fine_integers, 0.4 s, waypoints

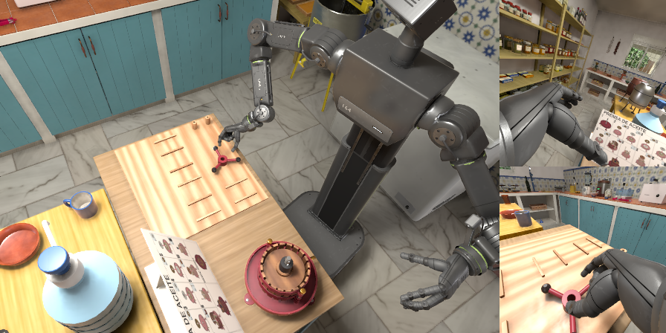R 337 -383 895, 58 21 -79, 34 -94 0, 30, tips 13 10 104, 13 69 105, 5 36 62, -9 34 56, -18 33 50. L 486 344 1278, 49 -73 -49, -86 -49 -12, 81, tips 13 10 103, 18 -89 104, 3 -89 105, -11 -90 102, -24 -88 86. Base. Camera 907 260 1960, -44 -39 -81, -73 68 6
33731,-38316,89535,-28219,-4896,-9772,2986,1284,1018,10428,1285,6883,10549,521,3645,6223,-876,3406,5551,-1811,3303,5021,48552,34395,127755,20326,-12759,12878,8060,1262,1030,10332,1775,-8900,10427,331,-8949,10526,-1056,-9013,10209,-2364,-8787,8575,0,0,0

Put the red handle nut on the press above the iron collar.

33216,-39414,88987,-28444,-4430,-9800,3012,1276,1044,10427,1280,6899,10549,523,3663,6193,-879,3407,5548,-1742,3310,4954,48576,34409,127723,20333,-12758,12879,8060,1261,1028,10332,1776,-8898,10428,332,-8947,10526,-1057,-9014,10208,-2365,-8785,8575,-14,-20,-2
